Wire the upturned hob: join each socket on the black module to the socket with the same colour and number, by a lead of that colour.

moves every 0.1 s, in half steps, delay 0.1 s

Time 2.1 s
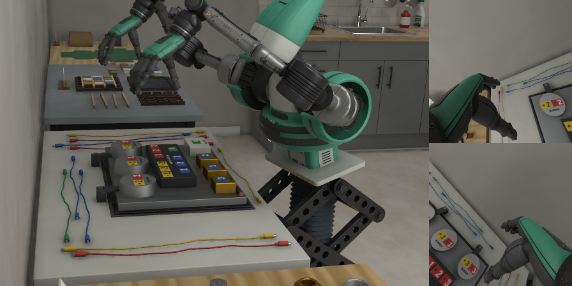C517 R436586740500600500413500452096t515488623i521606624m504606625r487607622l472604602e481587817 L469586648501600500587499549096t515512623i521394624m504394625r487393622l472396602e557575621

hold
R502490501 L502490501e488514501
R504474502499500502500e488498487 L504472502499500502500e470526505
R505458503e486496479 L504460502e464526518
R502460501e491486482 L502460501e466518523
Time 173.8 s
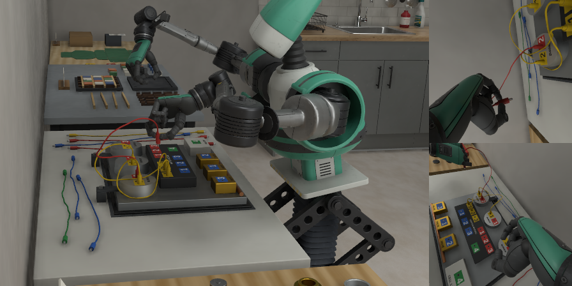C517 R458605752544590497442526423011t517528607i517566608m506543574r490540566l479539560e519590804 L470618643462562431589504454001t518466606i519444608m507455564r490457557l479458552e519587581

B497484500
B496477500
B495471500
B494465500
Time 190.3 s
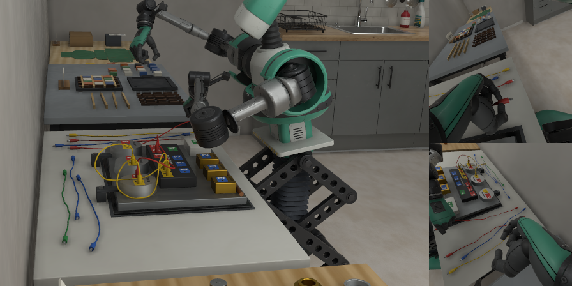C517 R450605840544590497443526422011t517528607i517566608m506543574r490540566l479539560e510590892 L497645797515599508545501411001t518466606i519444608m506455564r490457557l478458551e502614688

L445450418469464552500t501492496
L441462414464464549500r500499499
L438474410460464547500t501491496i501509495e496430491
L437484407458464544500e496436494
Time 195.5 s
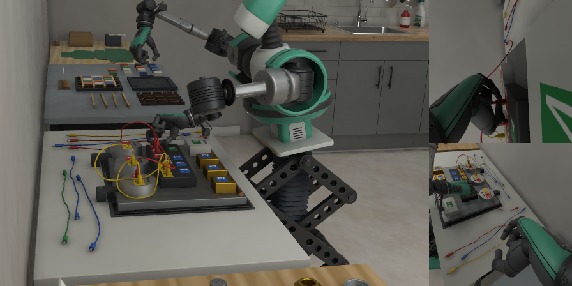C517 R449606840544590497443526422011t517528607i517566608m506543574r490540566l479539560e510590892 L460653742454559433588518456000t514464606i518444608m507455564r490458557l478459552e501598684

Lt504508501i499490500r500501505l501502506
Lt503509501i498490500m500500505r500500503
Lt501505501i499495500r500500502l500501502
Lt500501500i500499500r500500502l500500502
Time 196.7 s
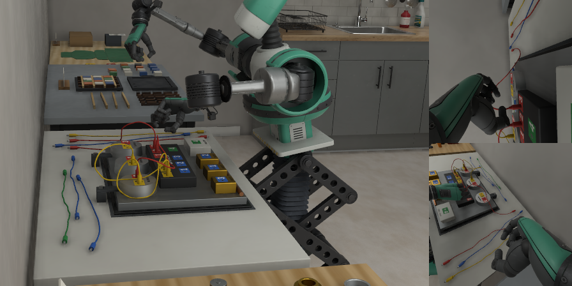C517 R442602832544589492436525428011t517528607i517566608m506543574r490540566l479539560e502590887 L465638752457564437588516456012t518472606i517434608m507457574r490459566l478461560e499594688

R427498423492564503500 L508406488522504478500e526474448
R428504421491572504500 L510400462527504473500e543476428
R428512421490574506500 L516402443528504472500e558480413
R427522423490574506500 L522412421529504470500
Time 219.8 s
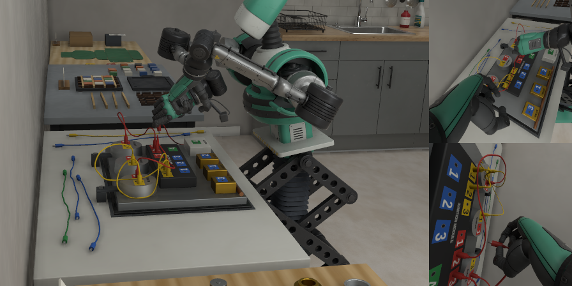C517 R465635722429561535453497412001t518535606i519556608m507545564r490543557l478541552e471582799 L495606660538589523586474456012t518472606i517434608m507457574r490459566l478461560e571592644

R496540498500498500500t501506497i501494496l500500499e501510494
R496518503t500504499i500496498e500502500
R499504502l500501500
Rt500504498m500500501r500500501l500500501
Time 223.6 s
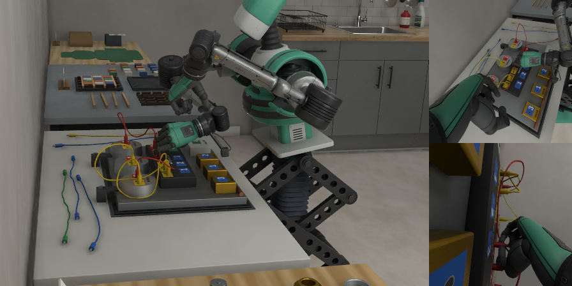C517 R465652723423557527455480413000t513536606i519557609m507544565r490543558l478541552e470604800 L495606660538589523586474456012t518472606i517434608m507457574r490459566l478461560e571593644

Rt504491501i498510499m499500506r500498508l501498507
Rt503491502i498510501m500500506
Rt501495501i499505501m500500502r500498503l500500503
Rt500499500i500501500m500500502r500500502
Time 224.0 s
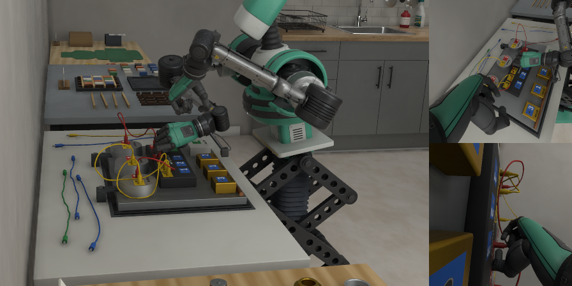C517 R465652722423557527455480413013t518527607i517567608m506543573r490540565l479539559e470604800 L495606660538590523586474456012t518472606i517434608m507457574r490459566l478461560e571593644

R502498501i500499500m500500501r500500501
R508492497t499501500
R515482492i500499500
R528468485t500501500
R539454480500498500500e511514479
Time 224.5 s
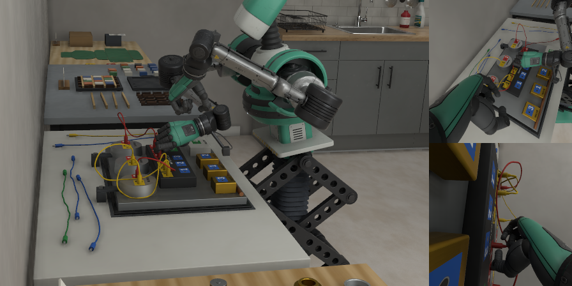C517 R467650721423557527455480413012t517528607i517566608m506543574r490540566l478539559e471603798 L495606660538589523586474456012t518472606i517434608m507457574r490459566l478461560e571593644

R541438481500496496500e510528489
R534426486499494488500e504506496
R516416499497492483500e492476512
R503408515499490479500
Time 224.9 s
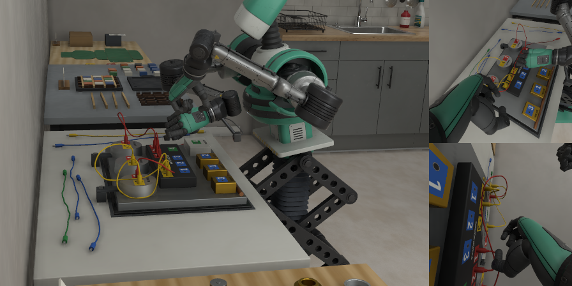C517 R475636718425562524457482412011t517528606i517566608m506543574r490540566l478539559e471604797 L495606660538589523586474456012t518472606i517434608m507457574r490459566l478461560e571592644

R491404540498490477500e477468558
R484406563499488475500e474448583
R479416586498488472500e476446609
R478428601499488470500e485476622
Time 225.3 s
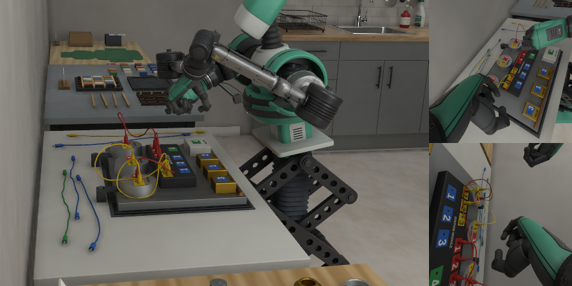C517 R473617727435574518462489408011t517528606i517566608m506543574r490540566l478539559e466595814 L495606660538589523586474456012t518472606i517434608m507457574r490459566l478461560e571593644

R475442611499490470500e497502629
R472456618501490471500e511514633
R470466621501490471500e525518636
R469472623502490470500
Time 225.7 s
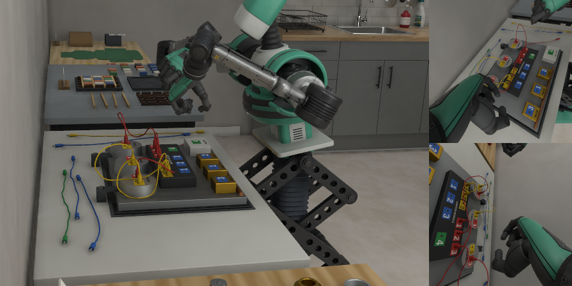C517 R468606751451586513468496405011t517528606i517566608m506543574r490540566l478539559e468596843 L495606660538589523586474456012t518472606i517434608m507457574r490459566l478461560e571592644

R469478623502492470500
R469484623504492471500
R468488625504492471500
R468492625505494469500
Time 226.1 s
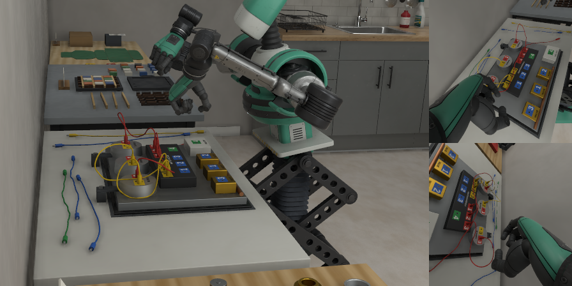C517 R462602777469594511475503403011t517528606i517566608m506543574r490540566l478539559e480600868 L495606660538589523586474456012t518472606i517434608m507457574r490459566l478461560e571592644

R468496625506494470500
R468498625506494470500
R467500627506496470500
R467504627506496470500e553486542
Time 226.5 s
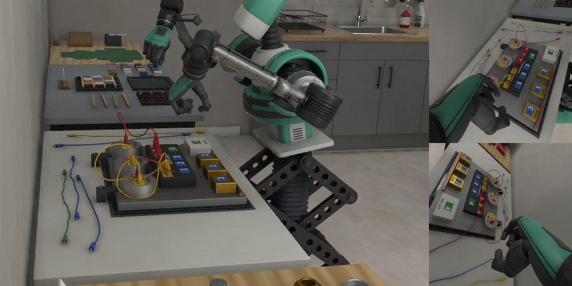C517 R457601803489598514481511402011t517528606i517566608m506543574r490540566l478539559e493599882 L495606660538589523586474456012t518472606i517434608m507457574r490459566l478461560e571592644

R466508624507496472500
R467512622508496475500
R473516607507498481500
R477518589505500487500
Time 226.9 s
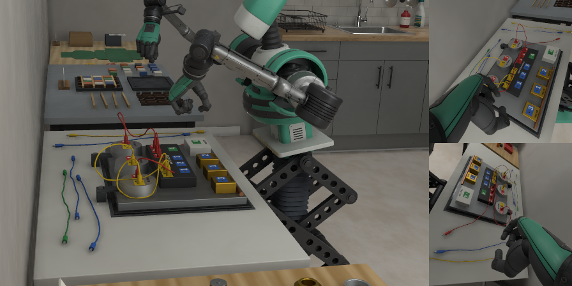C517 R451602829507598518487518403011t517528606i517566608m506543574r490540566l478539559e501597887 L495606660538589523586474456012t518472606i517434608m507457574r490459566l478461560e571592644

R484518562
R491518536
R496512516
hold
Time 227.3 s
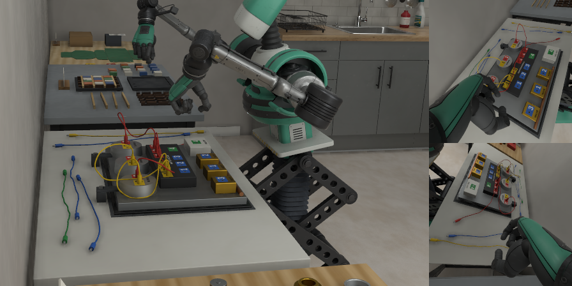C517 R448605840511598519488520403011t517528606i517566608m506543574r490540566l478539559e505596889 L495606661538590523586474456012t518472606i517434608m507457574r490459566l478461560e571592644

hold
hold
R509488491
R522478482500498500500
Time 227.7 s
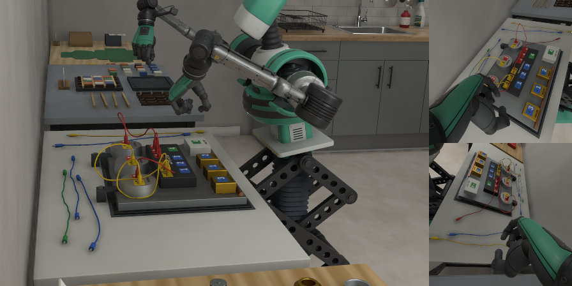C517 R449605840511598519488520403011t517528606i517566608m506543574r490540566l478539559e504596889 L495606661538589523586474456012t518472606i517434608m507457574r490459566l478461560e571592644

R549480462497488496500
R574490443496476491500
R588510433495464484500
R590534429493454478500
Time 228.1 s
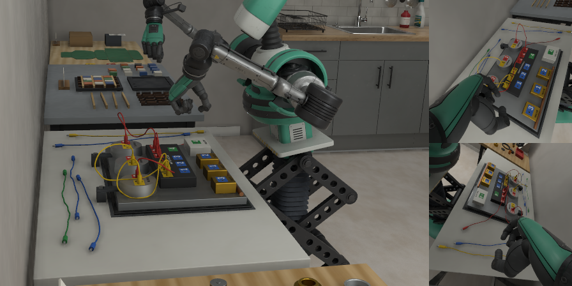C517 R463603829514597519505518402011t517528606i517566608m506543574r490540566l478539559e505596889 L495606660538590523586474456012t518472606i517434608m507457574r490459566l478461560e571592644

R583562434495448475500
R572582442496448473500e485524490
R558600453497448474500
R546610463500448473500
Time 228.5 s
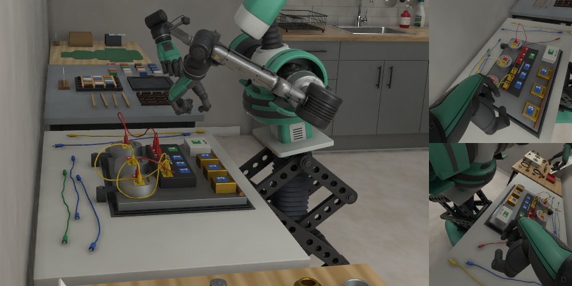C517 R478619817523594524544512411011t517528606i517566608m506543574r490540566l478539559e501601887 L495606660538590523586474456012t518472606i517434608m507457574r490459566l478461560e571592644

R535620471504446475500
R525622477507446477500e460568455
R519624485508450479500e464548457
R514620489509454482500e464526460
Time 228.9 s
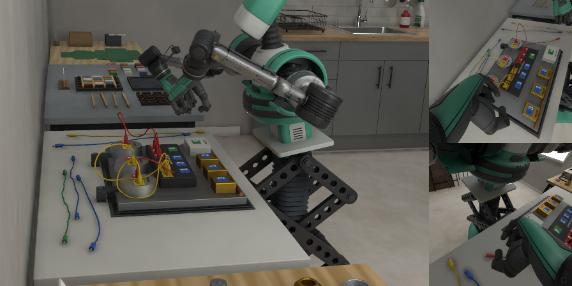C517 R485645813528588538576504435011t517528606i517566608m506543574r490540566l478539559e493614878 L495606660538589523586474456012t518472606i517434608m507457574r490459566l478461560e571592644

R507608495506466488500e472518468
R504592497504478493500e486522475
R503568499501490498500
R500540500500496500500
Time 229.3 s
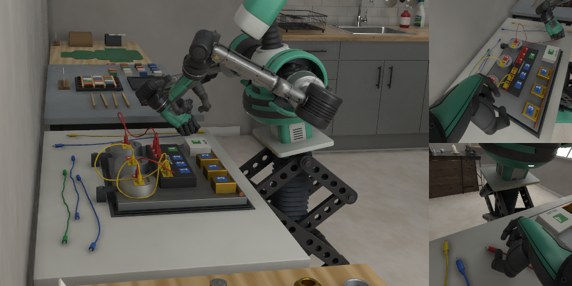C517 R486664813527585546587500450011t517528606i517566608m506543574r490540566l478539559e489619872 L495606660538590523586474456012t518472606i517434608m507457574r490459566l478461560e571592644

R500518500
hold
R500500500
hold
hold
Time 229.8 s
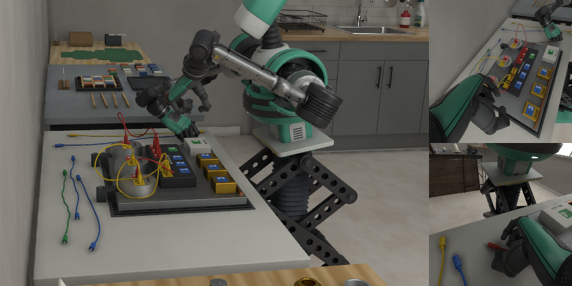C517 R486667813526585546587500450011t517528606i517566608m506543574r490540566l478539559e489620872 L495606660538589523586474456012t518472606i517434608m507457574r490459566l478461560e571592644

R504500502
R504502504
R504504506
R504506506
R504506506
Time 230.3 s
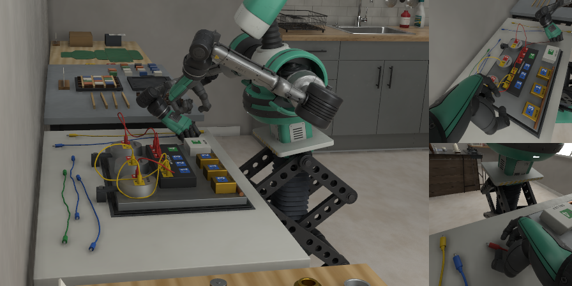C517 R487667814526585546587500450011t517528606i517566608m506543574r490540566l478539559e490620873 L495606660538589523586474456012t518472606i517434608m507457574r490459566l478461560e571592644

R504504506499502502500
R505504507
R506506505
R503508504
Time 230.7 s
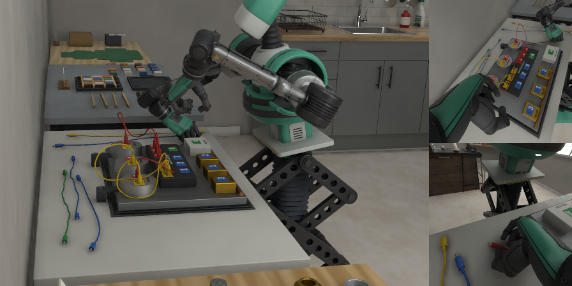C517 R488669815526585546586501449011t517528606i517566608m506543574r490540566l478539559e491619874 L495606660538589523586474456012t518472606i517434608m507457574r490459566l478461560e571592644

R500508500
R500510500
R500510500
R500510500
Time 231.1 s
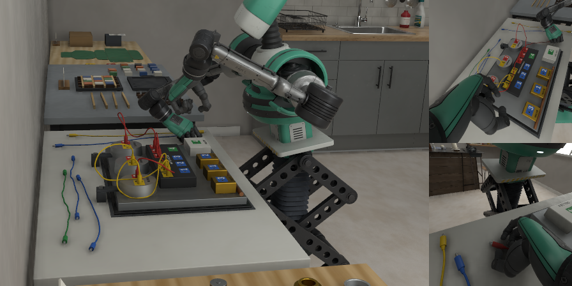C517 R488671815526585546586500449011t517528606i517566608m506543574r490540566l478539559e492620874 L495606660538589523586474456012t518472606i517434608m507457574r490459566l478461560e571592644

R500510500
R500500500
hold
hold
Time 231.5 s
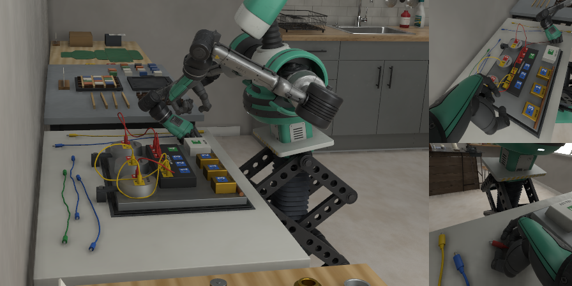C517 R488671815526585546586500450011t518528606i517566608m506543574r490540566l478539559e492620874 L495606660538589523586474456012t518472606i517434608m507457574r490459566l478461560e571592644

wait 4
Rt500502500i500497500
Rt500504500i501495500
hold
Rt500503500i501495500
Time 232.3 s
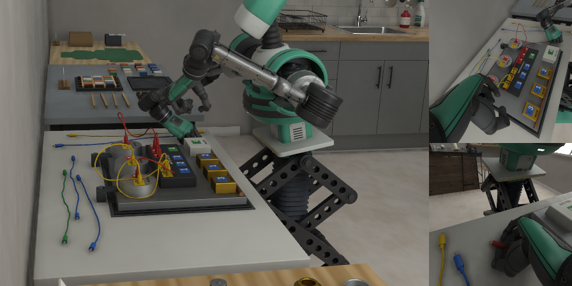C517 R488671815526585546586500449007t518531606i518563608m506543574r490540566l478539559e492620874 L495606660538589523586474456012t518472606i517434608m507457574r490459566l478461560e571592644

Ri500495500
Rt499502500i500495500
Rt499502500i500495500
Rt500502500i500500501
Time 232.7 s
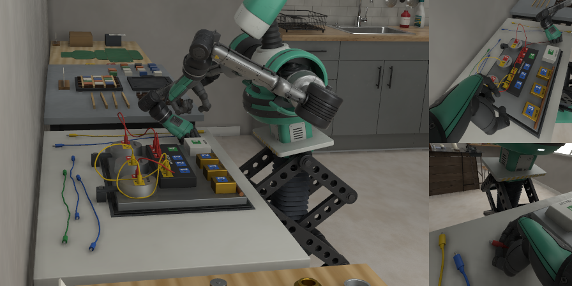C517 R488671815526585546586501449002t518533607i518557608m506543574r490540566l478539559e492620874 L495606660538589523586474456012t518472606i517434608m507457574r490459566l478461560e571592644

Rt500502498i500498498m500500499r500500499
Rt501505497i501495497m500500497r500500497l501500498
Rt501507496i502492495
Rt501504498i501495498m500500497r500500497l501501497
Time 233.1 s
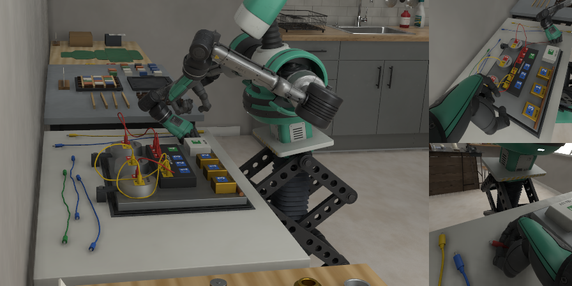C517 R488672815526585546586500449001t518534606i519556607m506543572r490540564l479539558e492620874 L495606660538589523586474456012t518472606i517434608m507457574r490459566l478461560e571592644

R502500501t500503499i500497499m500500497r500500497
Rm500500497l501500498
R500500500m500500497r500500497l500500498
R500498500m500500497l500500498
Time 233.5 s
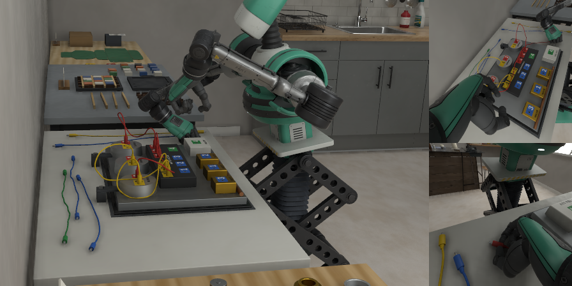C517 R488672815526585546586500449000t518534606i519556608m507543569r490540561l479540556e492620874 L495606660538589523586474456012t518472606i517434608m507457574r490459566l478461560e571592644

R500484500
R500464500i501496498m500501498r500501498l500501498
R498432495495498502500
R496404487488494505500
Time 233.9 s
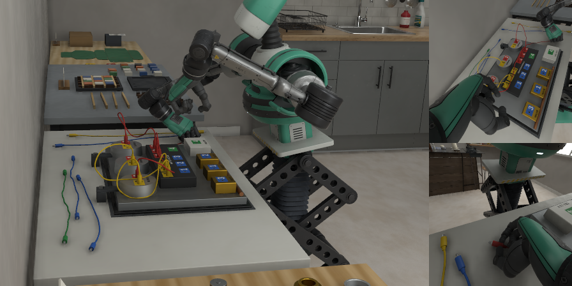C517 R488666815526585545586500450001t518534606i519556608m507544566r490541559l478540553e491618875 L495606660538589523586474456012t518472606i517434608m507457574r490459566l478461560e571592644

R492386476478490511500m500501499r500501499
R487382464470486514500t501504498i501495497m500501498r500501499l500501499e479464496
R479386449465484516500t501505498i501494497e470458485
R473394435463484515500t501506497i501493496m500500498r500501498l500501499e460466468
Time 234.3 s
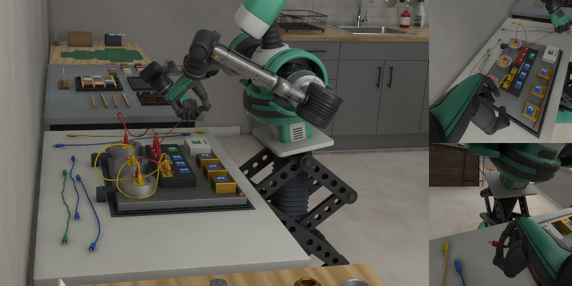C517 R485643808515594531590500457001t518534606i519556608m507545564r490542558l478541552e487610874 L495606660538589523586474456012t518472606i517434608m507457574r490459566l478461560e571592644

R466408420461484514500t500507497l500500499e453480451
R461424409460484513500t500508496i501492496
R455438399460484513500t501508496
R453450393458484512500t501509496r499501500
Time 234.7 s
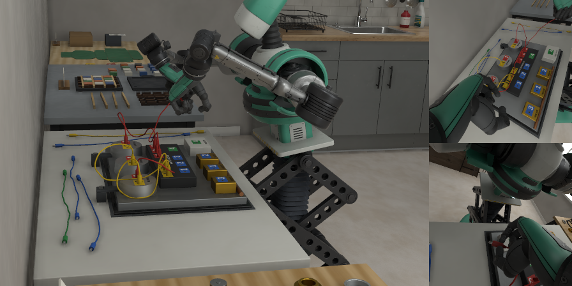C517 R476625790502600504595499468001t518534606i519556608m507545563r490542556l478542551e477608861 L495606660538589523586474456012t518472606i517434608m507457574r490459566l478461560e571592644

R452464391459484510500
R451476388459484510500e467502423
R450486387459484510500e475504425
R450494387458484508500e481510423
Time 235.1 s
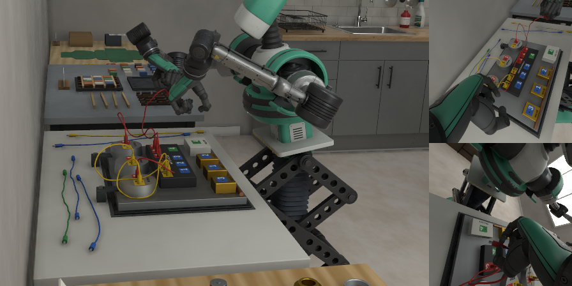C517 R466618765497597474598498480001t518535606i519556608m507545563r490543556l478542551e470608844 L495606660538590523586474456012t518472606i517434608m507457574r490459566l478461560e571592644

R451506385456484507500e487516424
R451516385456486507500e492520424
R450526387457486505500e497522422
R453538389458486503500e502522420
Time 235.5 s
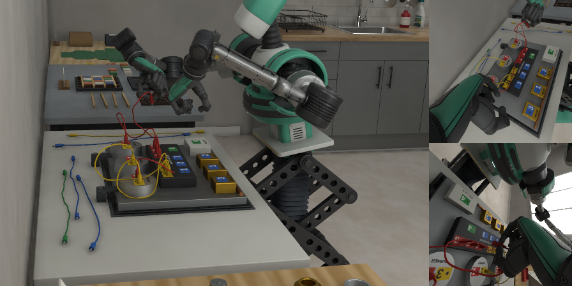C517 R456619740499584446600497492001t518535606i519556608m507545563r490543556l478542551e468612827 L495606660538590523586474456012t518472606i517434608m507457574r490459566l478461560e571592644

R459552396459486502500
R464564403461488502500
R474574424470492501500
R483572444484496501500
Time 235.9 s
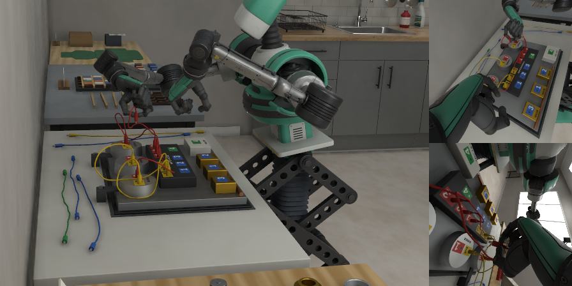C517 R448629717506566425600496504001t518535606i519556608m507545563r490543556l478542551e470616811 L495606660538590523586474456012t518472606i517434608m507457574r490459566l478461560e571592644

R492558467493500501500
R497538483
R498520495499500502500t501507497
Rt500504498i501495497
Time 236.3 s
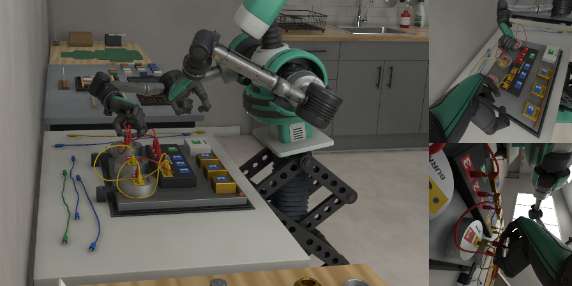C517 R447640711507561421600496505001t518535606i519556608m507545563r490543556l478542551e472618806 L495606660538590523586474456012t518472606i517434608m507457574r490459566l478461560e571592644

Rt500503499i501496498
Rm500500501
Rr500500501l501500501
hold
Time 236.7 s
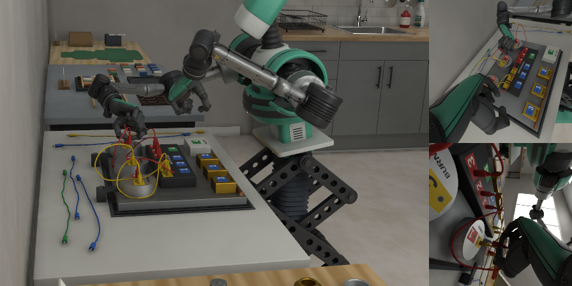C517 R447640710507561421600496505001t518534607i519556608m507545563r490543556l478542551e472618806 L495606660538589523586474456012t518472606i517434608m507457574r490459566l478461560e571592644

R502500501
R504508502495500497500
R504516502490502493500
R503526504488502492500
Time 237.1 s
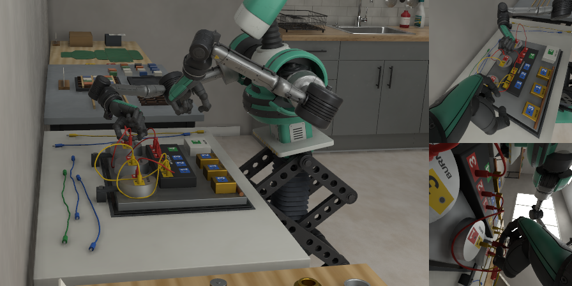C517 R447642711508559419600494505001t518534607i519556608m507545564r490543557l478542552e473621806 L495606660538589523586474456012t518472606i517434608m507457574r490459566l478461560e571592644

R503532504490500493500
R503532504493500496500
R502524501
R500518500
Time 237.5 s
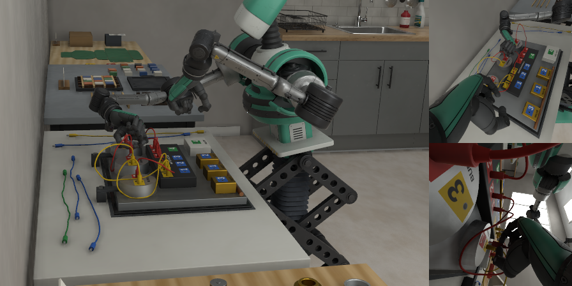C517 R448648711509554416599491505001t518534607i519556608m507545564r490543557l478542552e475625807 L495606660538589523586474456012t518472606i517434608m507457574r490459566l478461560e571592644

R500514500
R502512501
R502508501
Rt501505498i501495498
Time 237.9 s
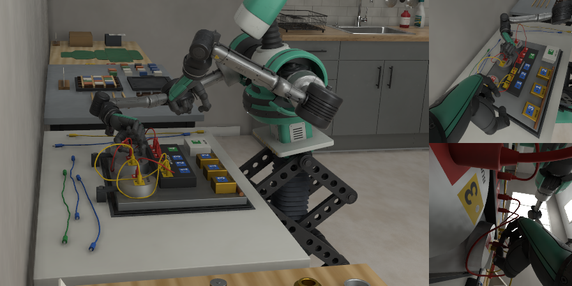C517 R448650711509554416599491505001t517534606i519556608m507545564r490543557l478542552e475626807 L495606660538590523586474456012t518472606i517434608m507457574r490459566l478461560e571592644

Rt501506497i501494497
Rt501507497i501493497r500500499l500500499
Rt502508496i501493496m500500499
R500504500501500498500t502511495i502489494m500499500
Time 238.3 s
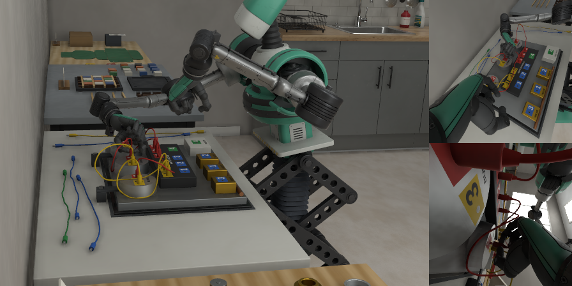C517 R448650711509554416599491505001t517534606i519556608m507545564r490543557l478542551e475626807 L495606660538589523586474456012t518472606i517434608m507457574r490459566l478461560e571592644

R498508499504500496500t503519489i504482488m500500501r500500501l501500501
R497514501505500494500t505527481i506475480m500500501r500500501
R497518501506500492500t505528480i506475479l501500500
R499522502507500490500m500500499r500500499l500500499
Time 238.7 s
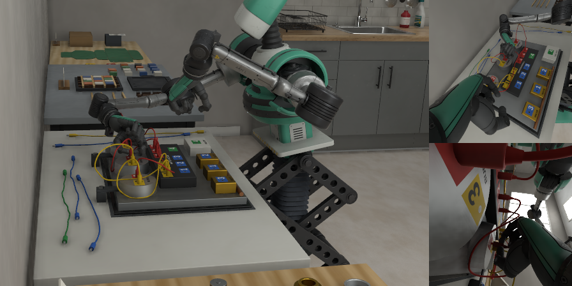C517 R448652711511556418599487505000t516535606i518556609m507545564r490543557l479542552e475624804 L495606660538590523586474456012t518472606i517434608m507457574r490459566l478461560e571592644

R499524502507500490500i507474478
R499524502507500490500
R500522500
R500520500
